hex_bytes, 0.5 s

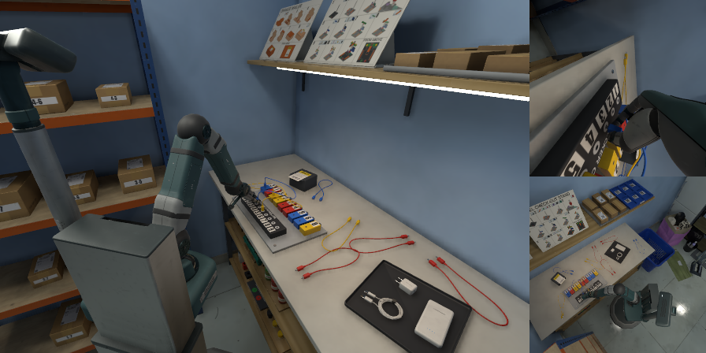R -58 681 1099, 63 74 21, -32 0 95, 0, tips 14 39 123, 17 62 126, 7 45 63. Base. Camera 742, -1 45 89, 100 3 0

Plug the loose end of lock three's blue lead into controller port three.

7E88057D6800800800F2B7F97AE80F80785D813800800800800800800
